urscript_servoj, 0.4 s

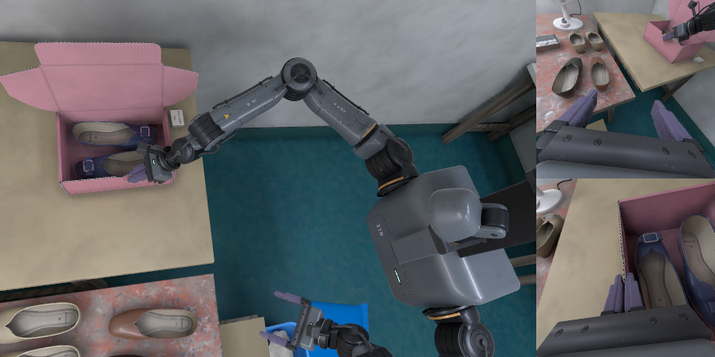R joints 101 56 -113 83 -37 -14 -64, 710 -414 97, 70 -2 -71, -3 -100 0, 7. L joints 92 54 -87 143 -49 -37 -53, 443 58 185, 65 -53 -54, -62 -78 0, 94. Torso joints 294. Base. Camera 719 7 1173, -34 -28 -90, -92 28 26
servoj([1.7621, 0.9806, -1.9752, 1.4513, -0.6482, -0.2415, -1.1171]) # right
rq_move(237) # right
servoj([1.6028, 0.9452, -1.5227, 2.4926, -0.8563, -0.6463, -0.9336]) # left
rq_move(0) # left
set_torso([0.294])
set_base([0.000, 0.000, 0.0000])

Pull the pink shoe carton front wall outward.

servoj([1.7832, 1.1228, -1.9882, 1.5687, -0.5733, -0.0658, -1.3749]) # right
rq_move(252) # right
